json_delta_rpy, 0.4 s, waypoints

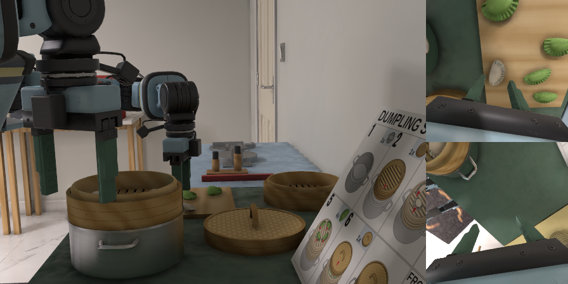R 497 -251 196, 0 1 -100, 96 -29 0, 81. L 491 264 63, 0 1 -100, 5 100 1, 49. Base. Camera 760 -767 335, -18 97 -15, 98 18 -2

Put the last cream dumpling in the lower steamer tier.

{"right": {"rotation": {"roll": -0.1, "pitch": 0.0, "yaw": -0.1}}, "left": {"position": {"x": -2.3, "y": -1.2, "z": -34.2}, "rotation": {"roll": -0.4, "pitch": 0.2, "yaw": 0.0}, "grip": 0.41}}
